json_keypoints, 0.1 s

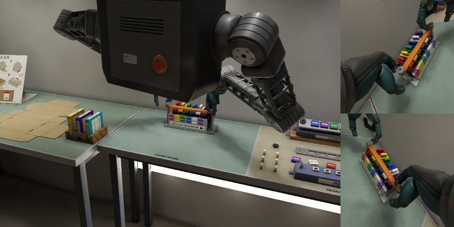R 490 97 124, 0 0 -100, 71 71 0, 54, tips 15 14 124, 24 79 126, 8 86 126, -10 41 66. L 434 343 125, 1 0 -100, -97 25 -1, 53, tips 15 -14 124, 22 -85 125, 6 -79 125, -10 -40 66. Base. Camera -686 -541 650, 74 55 -38, 60 -80 0
{"right": {"points": [489.6, 96.6, 244.4, 463.8, 70.7, 124.3, 516.1, 122.8, 124.5], "thumb": [14.8, 13.9, 124.4], "index": [24.1, 79.0, 125.6], "middle": [7.9, 86.4, 126.5], "ring": [-9.7, 40.6, 65.8]}, "left": {"points": [433.4, 342.9, 245.2, 399.1, 352.3, 125.0, 469.3, 334.3, 125.4], "thumb": [15.1, -14.4, 124.3], "index": [22.1, -84.5, 124.9], "middle": [6.3, -79.2, 124.7], "ring": [-10.1, -40.1, 66.1]}, "base": [0.0, 0.0, 0.000]}

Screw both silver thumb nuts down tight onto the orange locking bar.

{"right": {"points": [497.6, 88.4, 244.4, 471.9, 62.7, 124.3, 523.7, 114.2, 124.4], "thumb": [14.5, 13.5, 124.3], "index": [24.0, 78.7, 125.7], "middle": [6.9, 83.4, 125.5], "ring": [-9.7, 40.6, 65.3]}, "left": {"points": [430.8, 329.9, 244.2, 396.5, 339.1, 124.0, 466.4, 320.7, 124.4], "thumb": [14.9, -14.8, 124.1], "index": [23.7, -84.2, 124.9], "middle": [6.4, -79.5, 124.8], "ring": [-10.1, -39.9, 65.6]}, "base": [0.1, -0.2, 0.000]}
